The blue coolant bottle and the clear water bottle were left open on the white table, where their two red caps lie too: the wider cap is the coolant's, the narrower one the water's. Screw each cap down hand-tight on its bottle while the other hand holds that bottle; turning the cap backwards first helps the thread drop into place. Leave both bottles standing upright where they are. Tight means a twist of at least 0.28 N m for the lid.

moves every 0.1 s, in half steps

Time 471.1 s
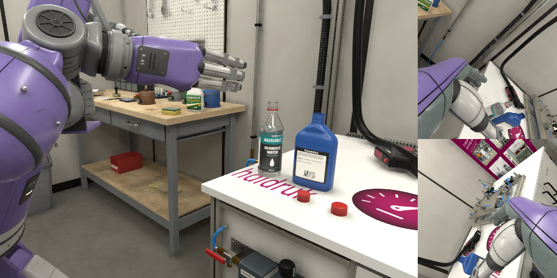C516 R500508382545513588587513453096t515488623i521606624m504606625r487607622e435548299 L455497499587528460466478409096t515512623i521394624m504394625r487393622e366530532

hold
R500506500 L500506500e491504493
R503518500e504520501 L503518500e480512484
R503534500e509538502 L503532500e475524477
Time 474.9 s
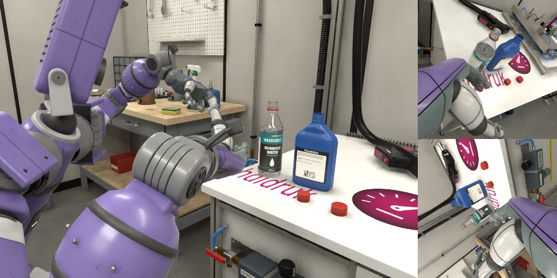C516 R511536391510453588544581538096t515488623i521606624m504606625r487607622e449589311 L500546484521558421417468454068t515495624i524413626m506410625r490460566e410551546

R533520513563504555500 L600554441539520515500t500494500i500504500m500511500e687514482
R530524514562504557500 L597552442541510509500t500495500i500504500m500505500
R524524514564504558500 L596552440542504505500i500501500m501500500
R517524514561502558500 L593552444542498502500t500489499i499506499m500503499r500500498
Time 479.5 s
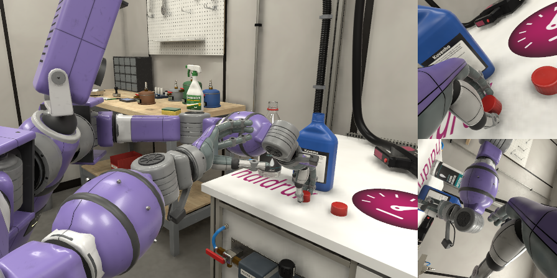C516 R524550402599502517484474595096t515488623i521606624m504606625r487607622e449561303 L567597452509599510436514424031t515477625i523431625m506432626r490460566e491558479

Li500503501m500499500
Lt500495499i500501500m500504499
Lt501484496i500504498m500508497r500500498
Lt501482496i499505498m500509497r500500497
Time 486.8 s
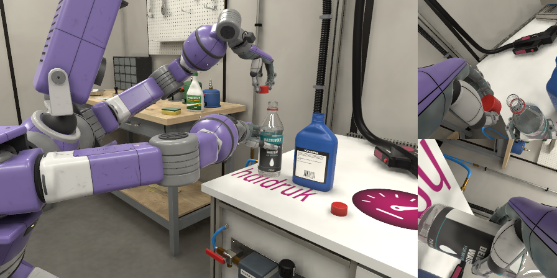C516 R551576498592534518481501598064t515507625i521586625m504586625r487586622e485554397 L545531503512599508421514441027t515474624i523433625m506433625r490457556e466528519

L533518478
L532522479
L526524483
L516520490
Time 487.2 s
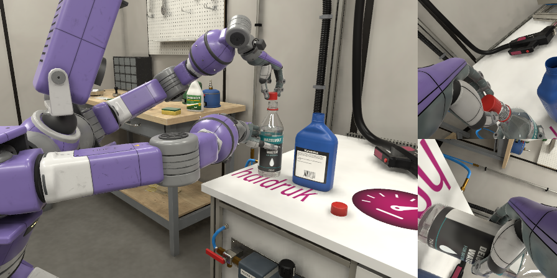C516 R551576498592534518481501598064t515507625i521586625m504586625r487586622e485554397 L551535499511599508420514441027t515474624i523433625m506433625r490457556e470529515

L507512495
L503506500500492500500m500514494
L500506503500484500500
L500504500500480500500
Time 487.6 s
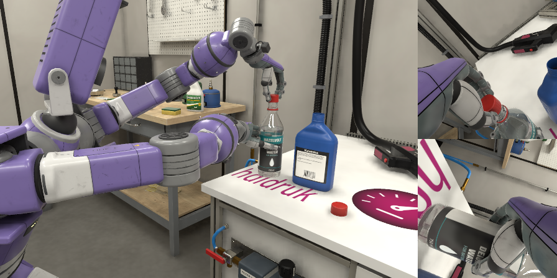C516 R551576498592534518481501598064t515507625i521586625m504586625r487586622e485554397 L551537499511599509425514435027t514474624i523433625m506433625r490457556e472530513

L498504499500478500500
L501504496500478500500
L502504497500478500500
R500500500 L503502500502480501500
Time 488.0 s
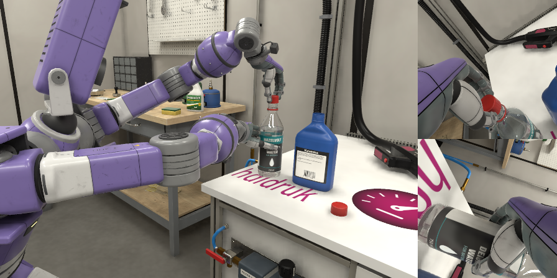C516 R551576498592534518481501598064t515507625i521586625m504586625r487586622e485554397 L552537498509599510437514424027t514474624i523433625m506433625r490457556e474529509

L502500501502480501500
L500502500500480500500
L500504500500482500500
L500504500500488500500t503476492
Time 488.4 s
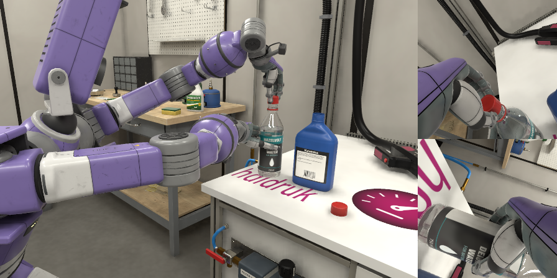C516 R551576498592534518481501598064t515507625i521586625m504586625r487586622e485554397 L552538498507599512447514416027t514474624i523433625m506433625r490457556e476528505

hold
hold
hold
L500504500500492500500t502472490i499511497m500516493
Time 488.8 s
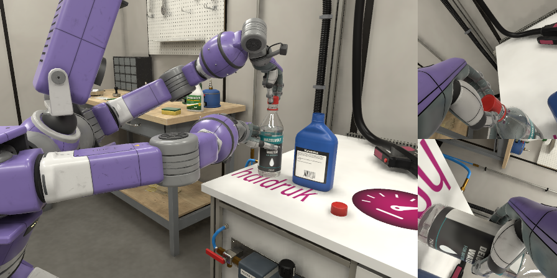C516 R551576498592534518481501598064t515507625i521586625m504586625r487586622e485554397 L552538498507599512449514415027t515474624i523433625m506433625r490457556e477528505

L500510500500486500500t502469488i499513496m499517492
L501512498500482500500t502468488e503494487
L500510500500482500500
L500508500i498513496
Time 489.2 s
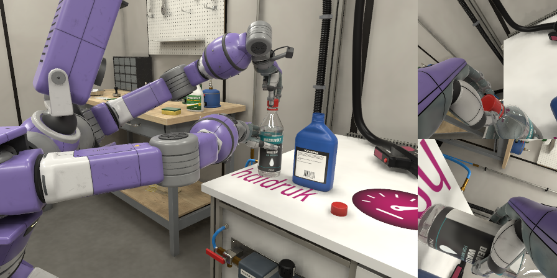C516 R551576498592534518481500598064t515507625i521586625m504586625r487586622e485554397 L552540498506599512460514409026t515474624i524433625m505434624r490457556e478527502

L500508500500500500500
L499504502500518500500
L499502502502542501500
L500504503502568501500
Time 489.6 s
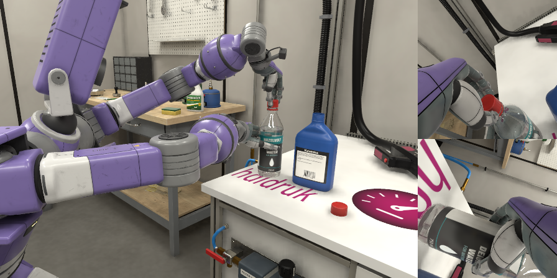C516 R551576498592534518481500598063t515507625i521586625m504586625r487586622e485554397 L552541498508599511442513420026t515474624i523433625m505433624r490457556e476529506

L499504504500592500500e450526583
L496504505500600500500
L496504505498602499500
L499504504498604499500
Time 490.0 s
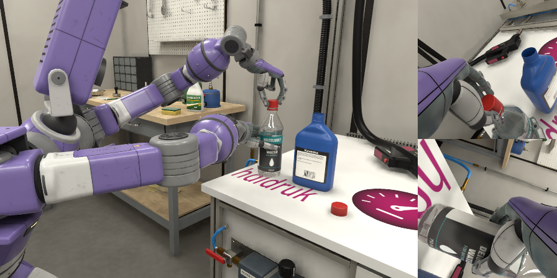C516 R551576498592534518481500598063t515508625i521586625m504586625r487586622e485554397 L551541498512599503403513479026t516474624i523433625m505433624r490457556e466535521

L499502504500604497500e475524531
L501502506500602497500
L502502504500598497500
L502502504498582499500
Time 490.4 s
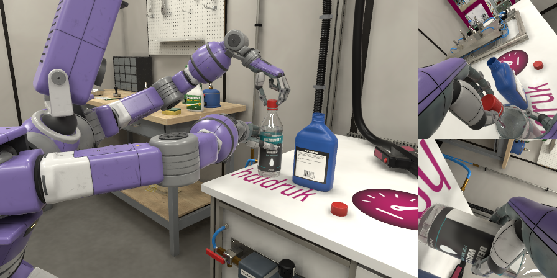C516 R551576498592534517481501598063t515507625i521586625m504586625r487586622e485554397 L551541499511599494413513548026t516474624i524433625m505433624r490457556e465539524

L502502501498558499500t500476492i499511497m501513495
L502502501500532497500t500492498i500504499m500505499
Lt500501500i500499500m499500500
Lt500501500m499499500
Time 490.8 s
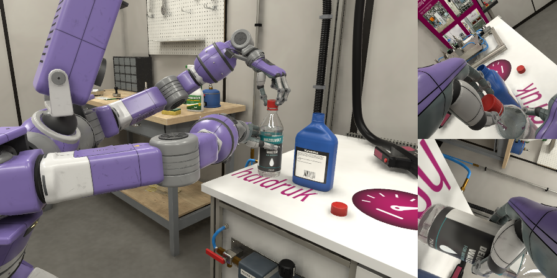C516 R551576498592534518481501598063t515507625i521586625m504586625r487586622e485554397 L551541499510599491425514565029t516475624i524431625m504432625r490457556e470537519

Lt500502500i499498500m500499499
Lt500502500i500498500m500498500
Lt500506500i500494500m500494500r500501502
Lt499509500i500492500m501491500r500501505
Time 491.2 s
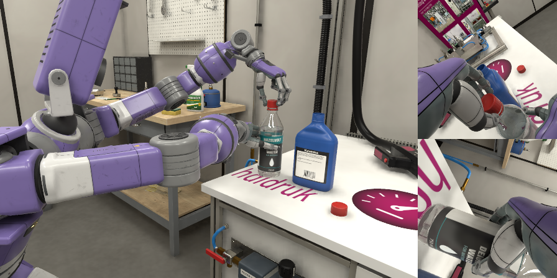C516 R551576498592534518481500598063t515507625i521586625m504586625r487586622e485554397 L551541499511599491425514564037t516479624i524427625m504428625r490458557e469538519

Lt499507500i500494500m501494500r500501506
Lt499503500m502497500r500501506
L500500500500498500500r500501505
L501500498500480500500r500501504
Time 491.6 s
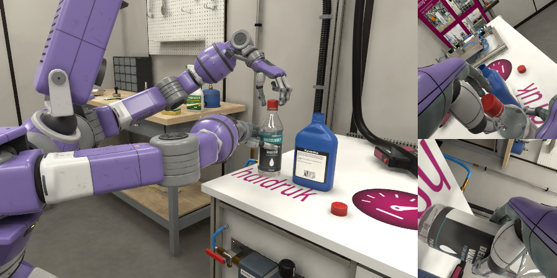C516 R551576498592534518481500598063t515507625i521586625m504586625r487586622e485554397 L551541499511599491423514562047t515484624i524422625m506423625r490459564e469538520

L504500498500458500500
L501498498500432500500e468500531
L500500497500412500500
L500500497500400500500
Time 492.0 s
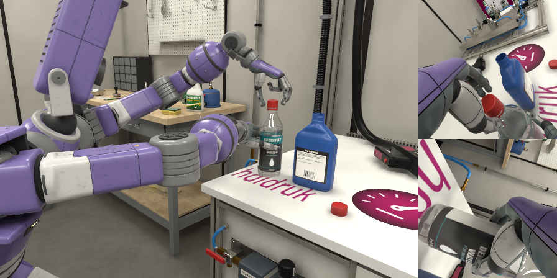C516 R551576498592534517481500598063t515507625i521586625m504586625r487586622e485554397 L552541499513599499402513514047t515484624i524422625m507423625r490460566e464538525

L501500498498398499500
L501500498498396499500e523470467
L501500498500398500500
L501498498502398501500
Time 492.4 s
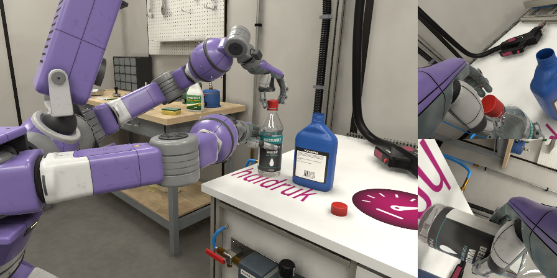C516 R551576498592534518481500598063t515507625i521586625m504586625r487586622e485554397 L552541499512599508420514442047t515484624i524422625m507423625r490460566e468533519

L502500497502404501500
L500500497502420501500e542474424
L500500497502444501500t500497500i500502500m500502500
L498500499500470500500t500495500i500505500m500504500
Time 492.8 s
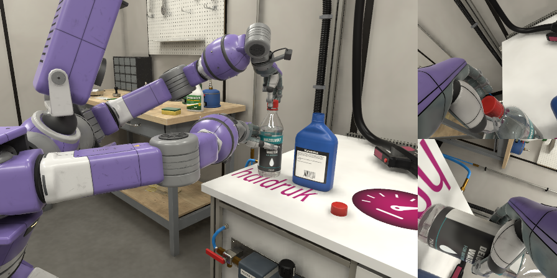C516 R551576498592534518481500598063t515507625i521586625m504586625r487586622e485554397 L552541499506599513459514410044t515483624i524423625m507424625r490460566e477528504

L498502499499490502500m500504500
Lt500496500i500505500m500504500
Lt500497500i500504500m500504500
Lt500500501i500504500m500504500
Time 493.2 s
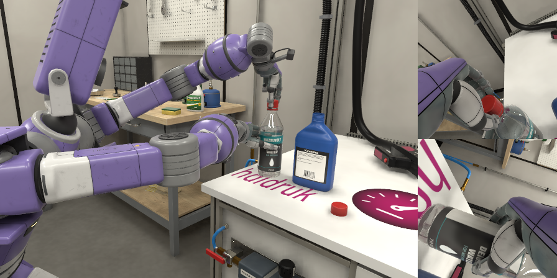C516 R551576498592534518481500598063t515508625i521586625m504586625r487586622e485554397 L552541499506599512461514409035t515479624i524429625m506429625r490460566e478528502

Lt500502500i500504500m500504500
Li500504500m500504500
Li500504500m500504500
Li500504500m500504500
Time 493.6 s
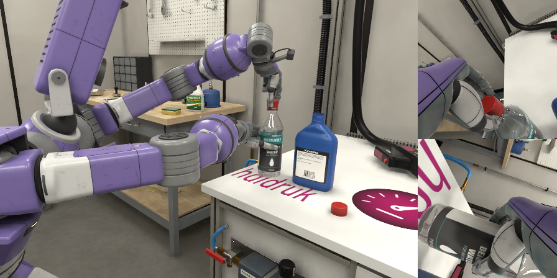C516 R551576498592534518481500598063t515507625i521586625m504586625r487585622e485554397 L552541499506599512461514409033t515481624i524434625m506434625r490460566e478527502

Li500500501m500504500
Li500499500m500505500
Lt501487498i499506498m500504498r500500499
Lt502477495i499511496m499509496r500500497
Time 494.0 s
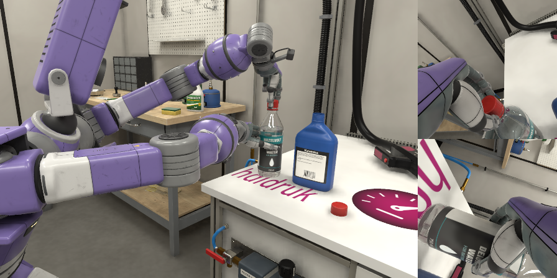C516 R551576498592534518481500598063t515507625i521586625m504586625r487585622e486554397 L552541499505599512460514409029t515479624i524435625m507436625r490460565e478527502

L500500500500504500500t501484497i499508498m499506497
L500500500500520500500t501482496i499509498m499508497r500500497
L500500500500542500500t502480495i498510497m500510496r500500497
L499500502500568500500t501478494i498511496
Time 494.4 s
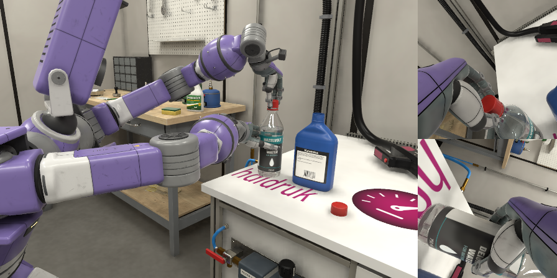C516 R551576498592534518481500598063t515507625i521586625m504586625r487585622e485554397 L552541499508599511442514420027t516478624i524435625m506436625r490460561e476529507

L499500502500590500500t501476494i498513496m500512495r500500497e450524580
L499500502498600499500t501475493i498514496m499513495r500499497
L499500502498600499500t502471491i498516495m499514494
L500500503498600499500t502468489i498517494m499515493r500499498
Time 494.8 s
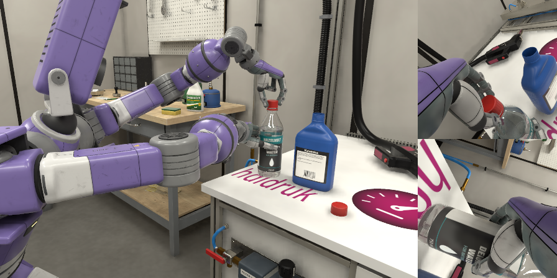C516 R551576498592534518481500598063t515507625i521586625m504586625r487585622e485554397 L552541498513599503403513479026t516477624i524436625m505437625r490459558e466535522

L500500503498604499500t502467489i498518494m500516493r500499498e478524528
L500500503498600499500
L502500501498596499500r500499499
L502500501498580499500
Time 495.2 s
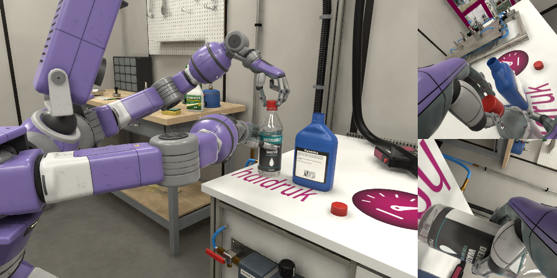C516 R551576498592534518481501598063t515507625i521586625m504586625r487585622e485554397 L552542499512599493414514548026t516477624i525436625m506437625r490458556e465539524

L500500500498558499500t501474493i497513496m500512495
L500500500500530500500t500491499i499505499m500504499
L500500500500510500500t500501500i500499500m499500500
Lt500501500m500499500
